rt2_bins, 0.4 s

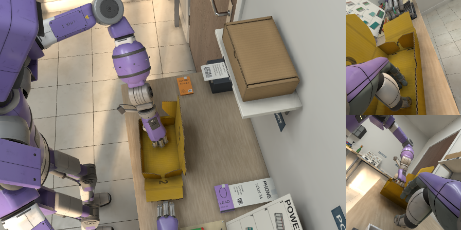R 389 -256 49, 6 67 -74, 6 74 67, 39, tips 15 20 124, 21 74 125, 4 74 125, -12 75 121. L 394 36 21, -6 13 -99, -38 91 15, 28, tips 15 -26 124, 21 -68 126, 4 -69 126, -12 -68 121. Base. Camera 392 -522 1214, 7 47 -88, 98 -18 -2

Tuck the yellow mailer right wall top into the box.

0 128 127 127 128 128 128 148 128 127 128 128 128 128 128 129 128 128 128 128 128 128 128 128 128 128 164 128 128 128 127 129 127 128 130 127 128 128 128 128 128 128
